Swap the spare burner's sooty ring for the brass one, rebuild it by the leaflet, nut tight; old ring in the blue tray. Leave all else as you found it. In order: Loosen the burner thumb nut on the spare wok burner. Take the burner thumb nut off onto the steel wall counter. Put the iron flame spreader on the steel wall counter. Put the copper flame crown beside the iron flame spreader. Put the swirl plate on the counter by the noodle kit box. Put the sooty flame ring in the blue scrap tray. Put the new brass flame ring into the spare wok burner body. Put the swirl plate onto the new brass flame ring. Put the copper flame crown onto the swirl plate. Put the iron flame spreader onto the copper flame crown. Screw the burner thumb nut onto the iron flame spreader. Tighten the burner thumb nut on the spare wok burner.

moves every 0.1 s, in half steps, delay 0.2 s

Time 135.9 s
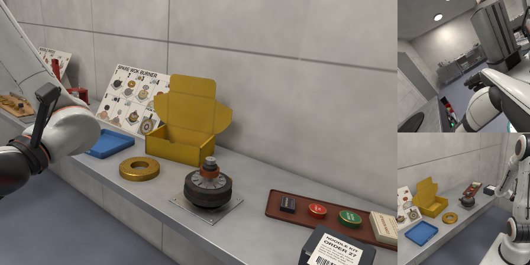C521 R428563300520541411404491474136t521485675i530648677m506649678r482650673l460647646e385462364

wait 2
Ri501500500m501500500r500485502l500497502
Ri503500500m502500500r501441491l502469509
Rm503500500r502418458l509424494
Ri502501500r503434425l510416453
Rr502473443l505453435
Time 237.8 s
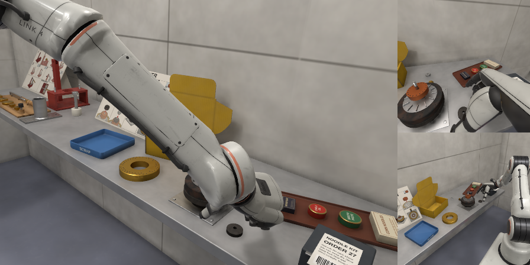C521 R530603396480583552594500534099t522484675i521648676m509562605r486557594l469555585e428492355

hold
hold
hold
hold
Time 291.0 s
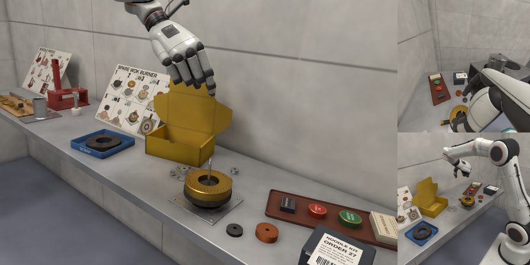C521 R504539444545588516538497408043t522519677i522604678m509562605r486557593l470555585e386466389

R458552578507518492500t500511500i500496500
R470580554503510495500t500506500i500499500
R484598527t500509498i501488497m500500499r500500499l500500499
R493608508t500502500i500499500m500500501r500500501l501500500
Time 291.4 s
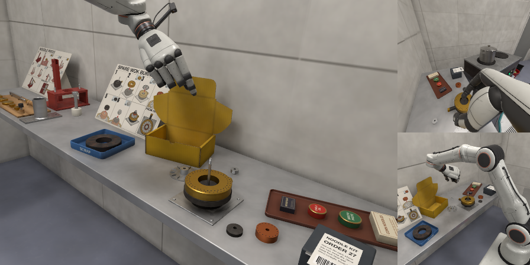C521 R495546463554583513524499403026t522532677i522596678m509562605r486557593l470555585e388473402

R497608501t500503500i500498500m500500501r500500501
R498606499t501515497i501488497m500500497r500501498l500501498
R498608499t500501500i499502500m499500500r500501500l500500501
R498608499502500501500t499497501m500500501r500500501l500500501
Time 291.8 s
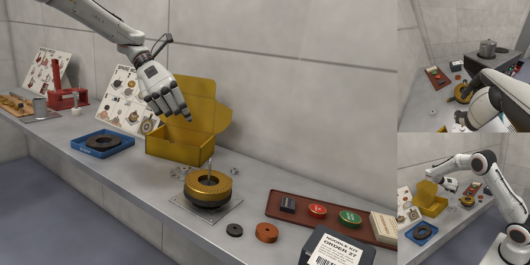C521 R494572465555583512523499403013t522541676i523588677m509562605r486557593l470556584e392480411

R498606499
R498600499
R499592497
R499564497
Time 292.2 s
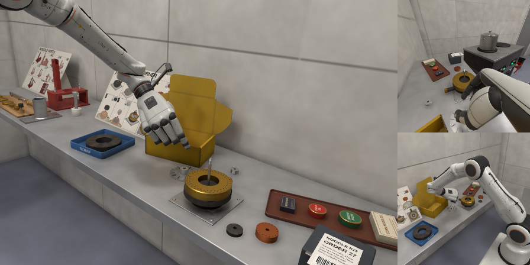C521 R494593465555583512523499403019t521538677i522594678m509562606r486557594l470556585e395486416

R498536496
R497518498
R498510499
R500504500
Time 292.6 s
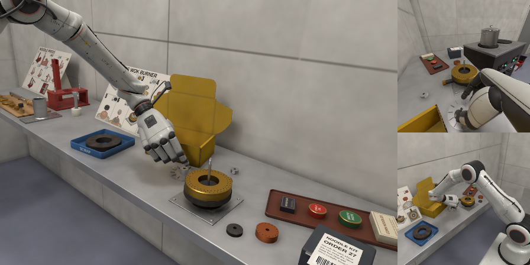C521 R493606465555583513523499403019t521538677i522594678m509562606r486557594l470556585e399493420

hold
hold
hold
hold
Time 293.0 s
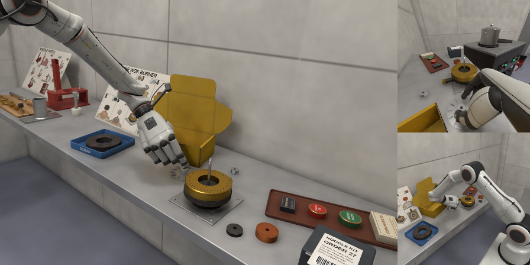C521 R494607465555583513523500403019t521538677i522594678m509562606r486557594l470556585e399494421

hold
R501500498
hold
hold
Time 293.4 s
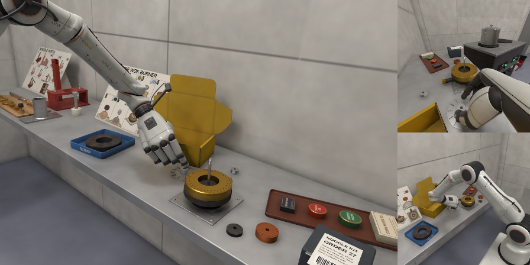C521 R494607465554583513523500403019t521538677i522594678m509562606r486557594l470556585e399494421

hold
R499508497
R499518497
R501524498
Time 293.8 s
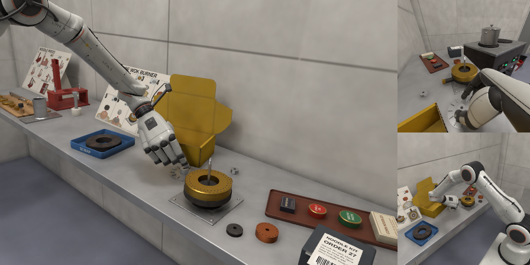C521 R494607465554583513523500403019t521538677i522594678m509562606r486557594l470556585e399494421

R501522498
R499522497
R499518497
R500510500
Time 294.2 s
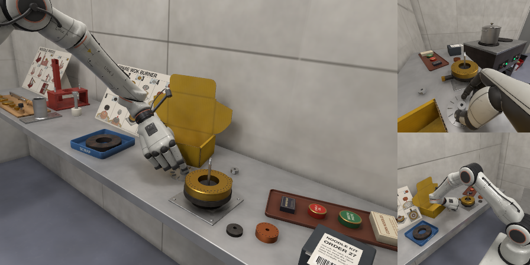C521 R494613464554583513523500403019t521538677i522594678m509562606r486557594l470556585e401497423

hold
hold
hold
Rt500506500i500497500
